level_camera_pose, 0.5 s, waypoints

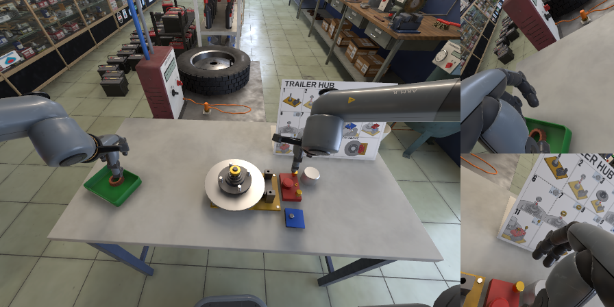R 214 473 392, -1 100 -1, 38 2 93, 66, tips 17 6 124, 27 88 124, 6 88 124, -13 40 67. L -320 443 350, 0 100 1, 29 1 -96, 29, tips 18 -16 108, 27 -78 109, 6 -44 75, -13 -40 66. Head -2 49. Camera 1480, 0 75 66, 100 0 0
R553618348499600499538502593066t500500500i500500500m500500500r500500500 L420611338500600501529501404029t500500500i500500500m500500500r500500500 E500500

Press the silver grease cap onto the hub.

R574636351499600499538502592066 Lt500501500
